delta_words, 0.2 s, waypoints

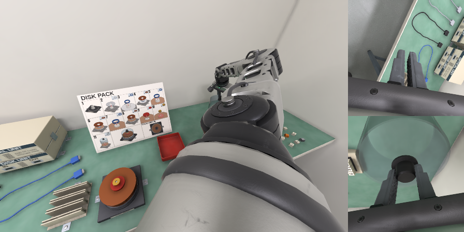R 324 407 683, 30 92 24, -62 0 79, 29. L -483 199 -225, -42 88 23, -51 -44 74, 6. Base. Head -62 40. Camera 543, 0 64 77, 100 0 0

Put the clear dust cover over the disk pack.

R left 9 up 19 near 8 cw 3 close 10 L right 0 open 2 B500500500 E501500
